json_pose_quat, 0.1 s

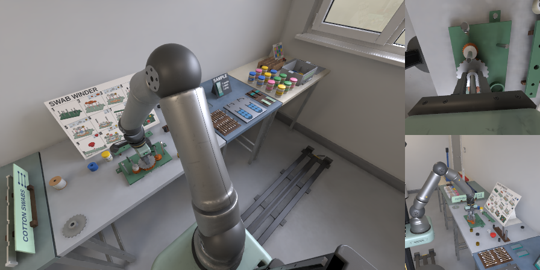R 489 30 50, 0 0 -100, 100 0 0, 25. Base. Camera -6 99 674, 53 -43 -73, -64 -77 0
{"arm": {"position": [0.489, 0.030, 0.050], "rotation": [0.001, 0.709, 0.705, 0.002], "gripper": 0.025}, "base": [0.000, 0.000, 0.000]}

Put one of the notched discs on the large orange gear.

{"arm": {"gripper": 0.035}}
